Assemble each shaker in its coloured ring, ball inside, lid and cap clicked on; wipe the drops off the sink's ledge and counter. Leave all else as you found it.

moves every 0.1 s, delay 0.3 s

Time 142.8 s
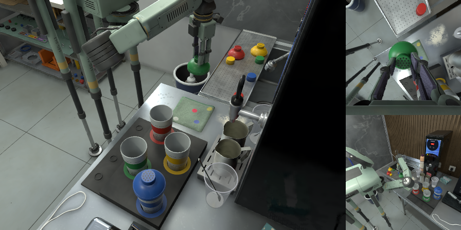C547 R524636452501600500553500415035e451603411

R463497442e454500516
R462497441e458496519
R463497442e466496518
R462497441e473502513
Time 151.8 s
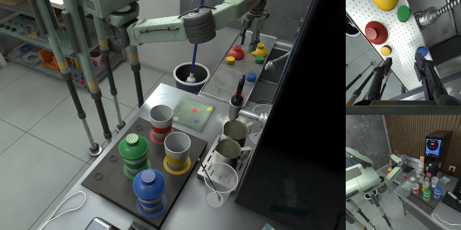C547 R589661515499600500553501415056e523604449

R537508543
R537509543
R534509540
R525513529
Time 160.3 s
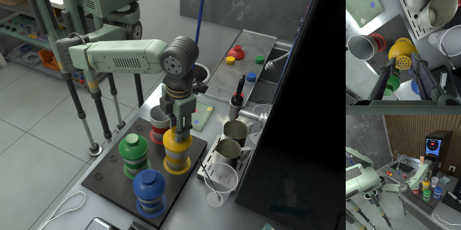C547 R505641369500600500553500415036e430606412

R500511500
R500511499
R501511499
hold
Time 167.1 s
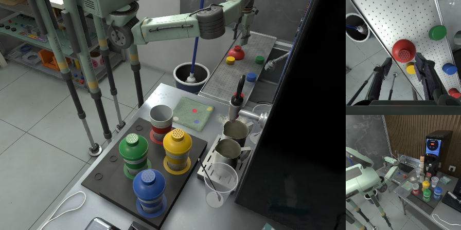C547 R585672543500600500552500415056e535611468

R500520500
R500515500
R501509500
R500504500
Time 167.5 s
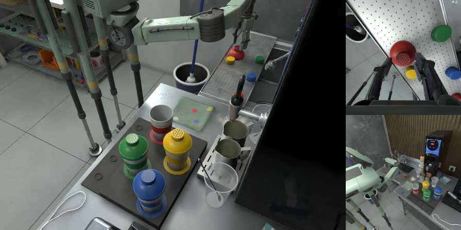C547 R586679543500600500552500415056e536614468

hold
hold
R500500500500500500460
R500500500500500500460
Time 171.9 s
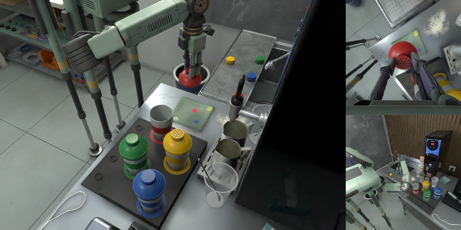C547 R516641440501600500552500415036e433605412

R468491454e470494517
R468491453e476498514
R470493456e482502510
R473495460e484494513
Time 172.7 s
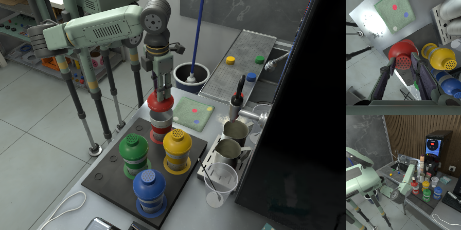C547 R489634402501600501552500415036e407602425

hold
hold
hold
hold
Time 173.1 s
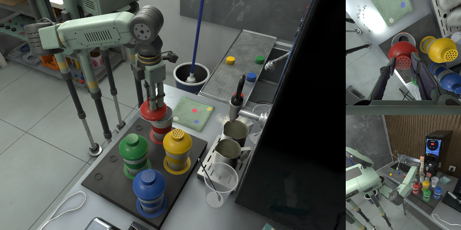C547 R485636396500600500552500415036e404602426

R500500500
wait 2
R503501501
R506502503
R511505506
R513507508
R511510507
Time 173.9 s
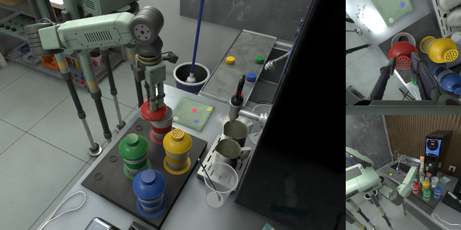C547 R486637396500600500552500415036e405602426

R507511504
R504513502
R501512501
R500511500
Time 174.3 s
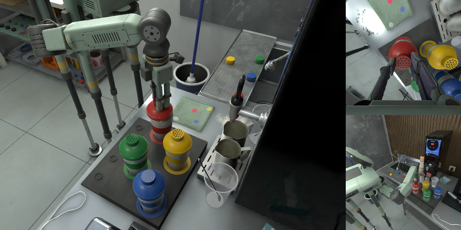C547 R490639399500600500552500415036e407603424

R500510500
R500510500
R500511499
hold
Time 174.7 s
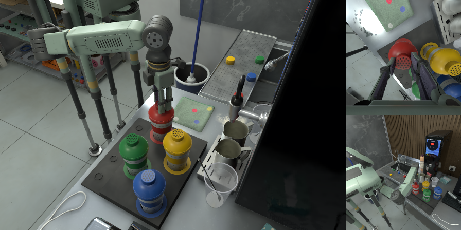C547 R491644399500600499552499415036e407604423

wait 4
R501508500
R501506500
R500503500
R500501500500500500520
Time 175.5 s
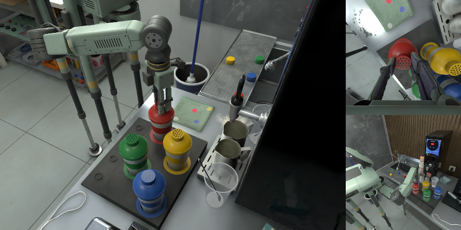C547 R491644399501600499552499415036e407605423

hold
hold
hold
hold
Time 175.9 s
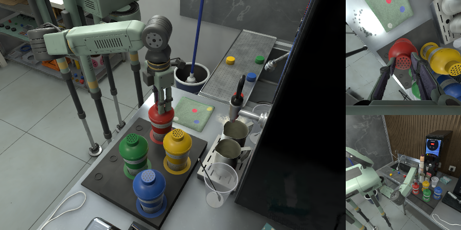C547 R491644399500600499552499415036e406605423

hold
hold
hold
hold
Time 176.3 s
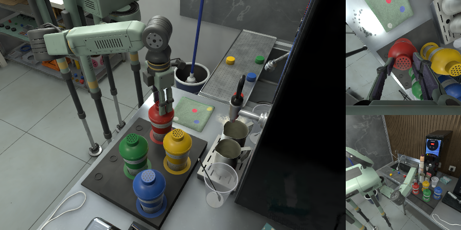C547 R491644399500600499552499415050e407605423

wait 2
R500493500
R502485502500500500506
R508480507
R515479514501501500500
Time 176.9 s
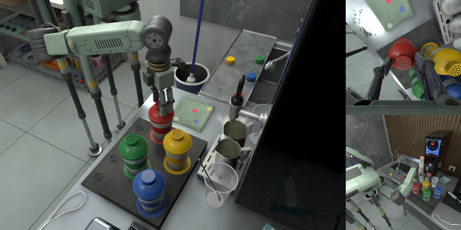C547 R491644399500600499552499415056e407605423

R526486523500502500500
R535496531500503500500
R540502536500503500500e531493488
R540504537500503500500e535501484
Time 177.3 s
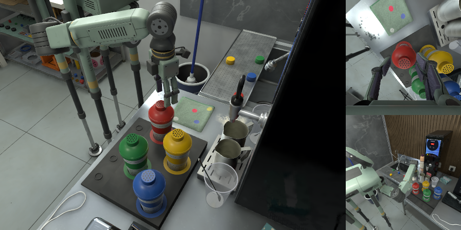C547 R496636403500600500551500414062e410600423

R542505538501503500500
R542505538501503500500
R542506538500503499500e543496491
R541508537500503499500e545504489
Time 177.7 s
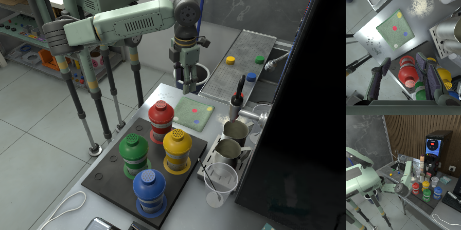C547 R512637418500600499548499412062e422597419

R541510536e547502492
R540511536501502500500e549505494
R539513536500503499500e550510495
R539515535500503499500e549507499
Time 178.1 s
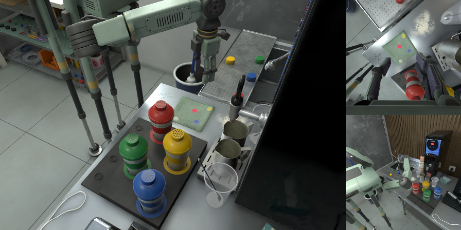C547 R529639434500600499544500410062e441596415

R539516535500503499500e547501505
R538517534500503499500e549509505
R539519535500503499500e551518505
R538521533501503499500
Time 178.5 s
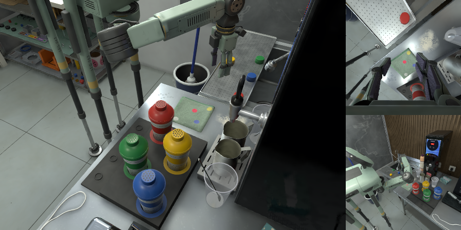C547 R546645450499600500541500409062e462598413

R538524534
R537524533500502499500
R537525533500503499500
R538526533500503499500
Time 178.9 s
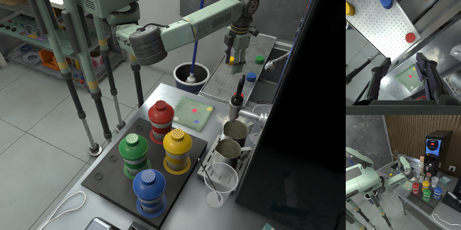C547 R562653464500600500536500407062e483602417

R538526533500503499500
R537526533500503499500
R537526533500503499500
R535526530500502499500
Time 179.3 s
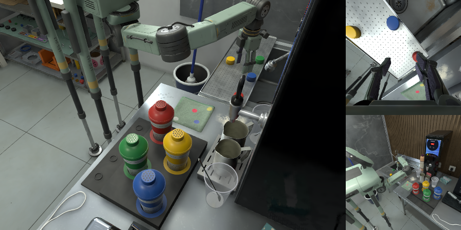C547 R577664479499600500533500406062e501606425

R526525521500501499500
R515523512500501499500
R506513504
hold
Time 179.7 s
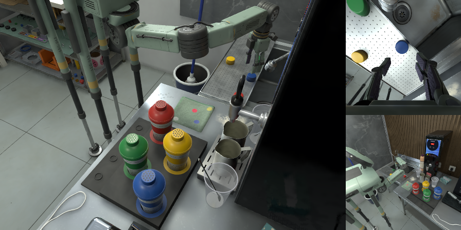C547 R592675492499600500529500404062e518611438

hold
R500500499
hold
hold
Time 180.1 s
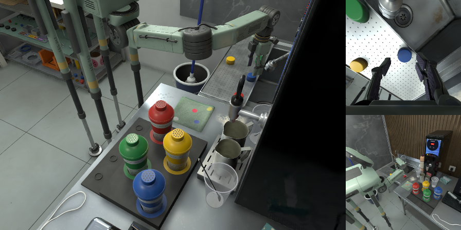C547 R594679494500600500529500404062e522615441

R501509498
R502519497
R502523497
R501521499
R500514500
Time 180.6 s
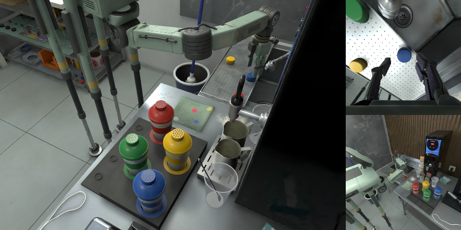C547 R594681494500600500529500404062e522615441

R500509500
R500504500
hold
hold
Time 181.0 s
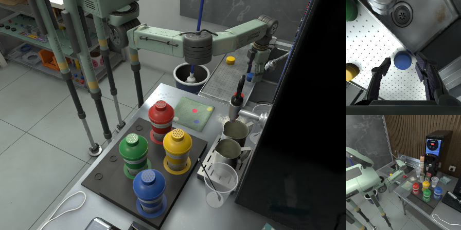C547 R595689493500600500529500404062e522619440

R500500500500500500460
R500500500500500500460
R500500500500500500460
R500500500500500500460
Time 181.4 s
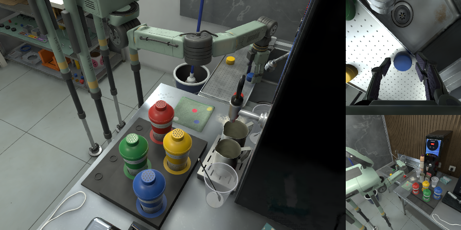C547 R595690493500600500529500404062e522620440

R500500500500500500460
R500500500500500500490
R500500500500500500490
R500500500500500500490
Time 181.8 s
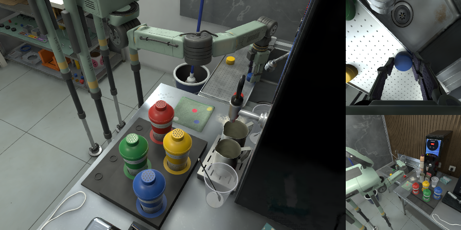C547 R595690493500600500529500404044e522620440

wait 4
R500493500
R499485499
R494474492
R488469484
R480469472
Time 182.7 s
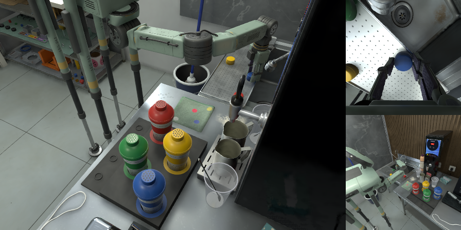C547 R595688493500600500529500404044e522620440

R474474465
R470477459
R469479459
R468479457
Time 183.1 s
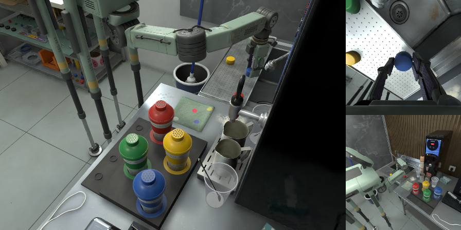C547 R589676485501600499529499404044e516613435

R468479458
R468478457e458494479
R469479458
R469479458
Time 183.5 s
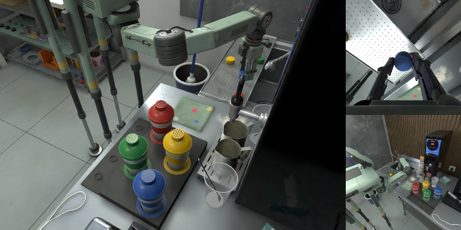C547 R576667467501600500529500404044e500608423

R468479457
R468479457
R469480458
R469480457
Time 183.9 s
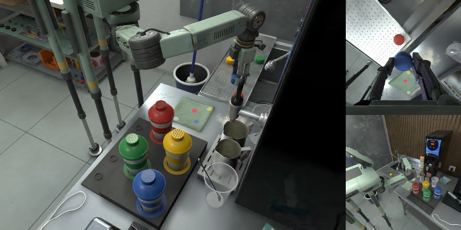C547 R563658450501600500529500404044e482605415

R468481457
R468482458
R468483457
R468485457
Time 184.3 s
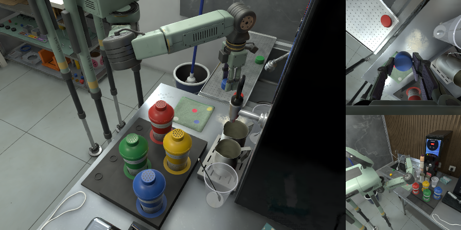C547 R550650432501600500529500404044e465603412

R468486457
R468488457
R467488455
R467489456
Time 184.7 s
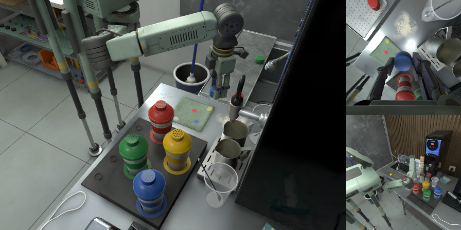C547 R537643414500600500529500404044e450603411

R467491456
R468493456
R467493455
R466494455
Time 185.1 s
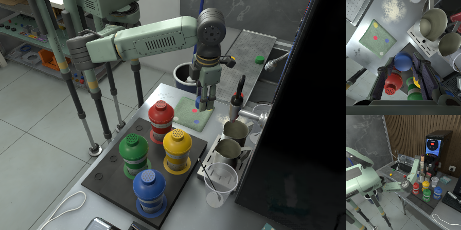C547 R523638395500600500529500404044e439604411

R467495456e489491506
R467495456e493489506
R466493454e498493503
R467494455
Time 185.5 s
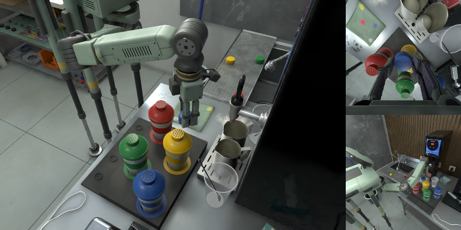C547 R509635376500600501529500404044e433605412

R467495455
R467494455
R467494455
R470496458
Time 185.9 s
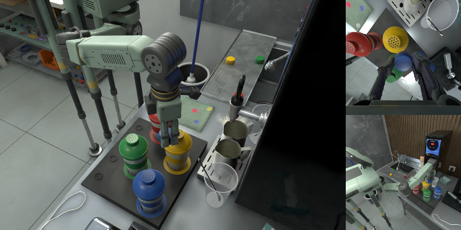C547 R495632357500600501529501404044e431602414

R473499461
R480503470
R487507481
R493508489
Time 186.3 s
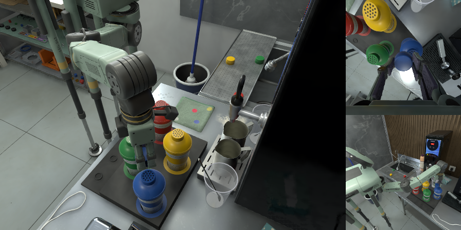C547 R481631339501600501529501404044e438602412

R498507495
R501504499
hold
hold
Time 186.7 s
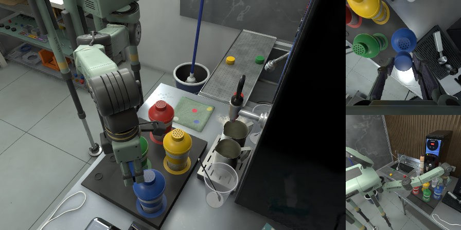C547 R476633332500600500529500404044e446603411

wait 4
R503501501
R507502502
R513503503
R517504505
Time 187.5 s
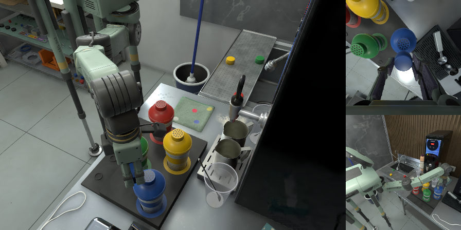C547 R476634332500600500529500404044e445604411

R517507505
R514509504
R508511502
R503511501
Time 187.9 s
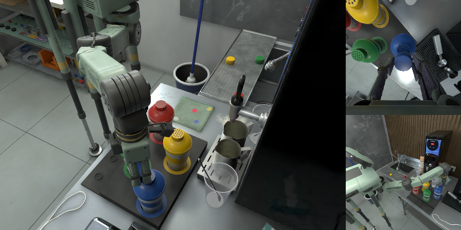C547 R481635333500600500529500404044e446604411

R501512500
R500512500
R500511500
R500510500
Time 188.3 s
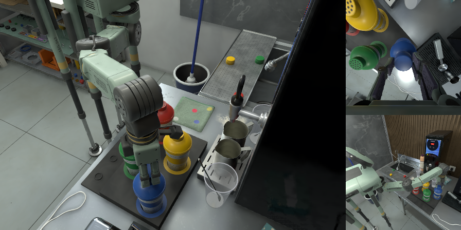C547 R485639334500600500529500404044e444606410

R500510500
R500511499
hold
hold
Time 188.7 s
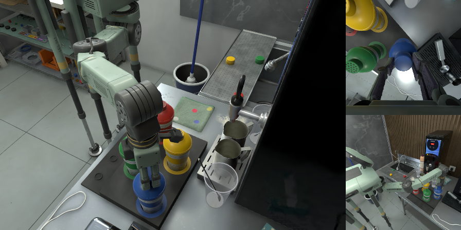C547 R485642334500600499529499404044e442608410

hold
hold
hold
hold
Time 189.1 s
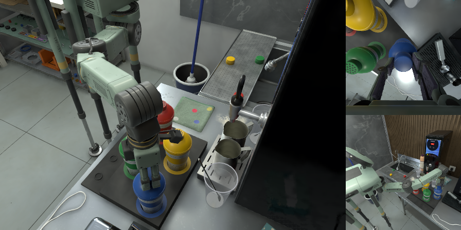C547 R485643334500600499529499404043e442608410

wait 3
R500507499
R500504499501500500500
R500501500
R500497500
R500495500
R500493500
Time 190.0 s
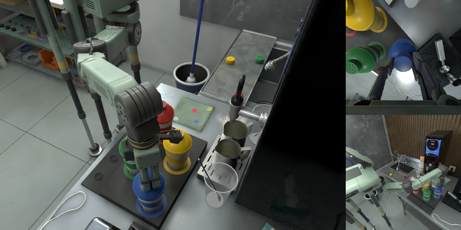C547 R485643334500600499529499404043e442608410

hold
hold
hold
hold
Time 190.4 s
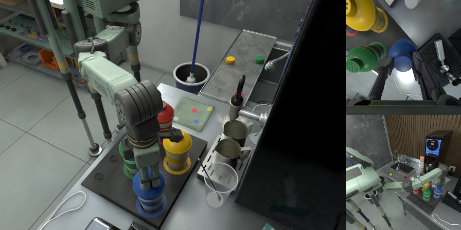C547 R485641334500600500529500404043e443607410

R500502500
R500504500
R500505500
R500504500500500500519
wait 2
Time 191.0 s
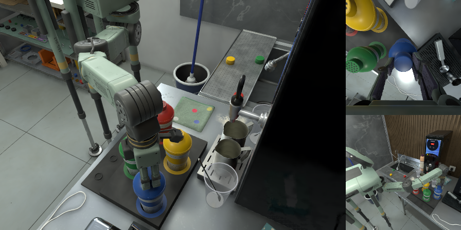C547 R485642334500600500529500404043e443608410

hold
hold
hold
hold
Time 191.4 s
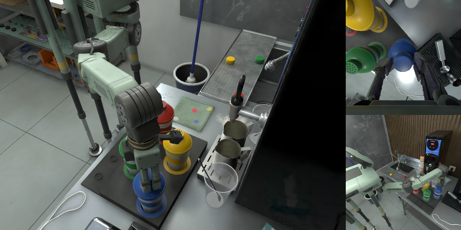C547 R485643334500600500529500404056e443608410

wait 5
R500492501
R501483502
R504473508500501500500
R508471517500502500500
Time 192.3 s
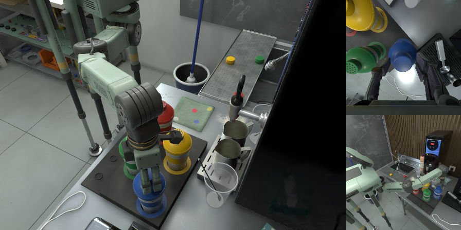C547 R485643334500600500529500404062e443608410

R514478529500504500500
R519489538500506500500
R523500546500507500500
R526507552501507500500
